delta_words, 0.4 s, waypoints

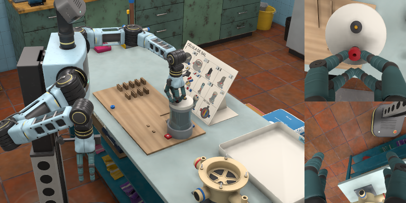R -223 930 1062, 0 100 0, -10 0 100, 112, tips 19 -66 131, 19 66 131, -19 66 131, -19 -66 131. L 109 1022 1639, 0 100 0, 63 0 -78, 17, tips 19 15 131, 19 -18 131, -19 -6 127, -19 5 127. Base. Camera 1248, 0 53 85, 100 0 0

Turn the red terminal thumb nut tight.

R right 0 tipaway 0t500500500i500500500m500500500r500500500 L left 4 away 9 cw 31 close 15t500483493i500526488m500512494r500488493 B500500500
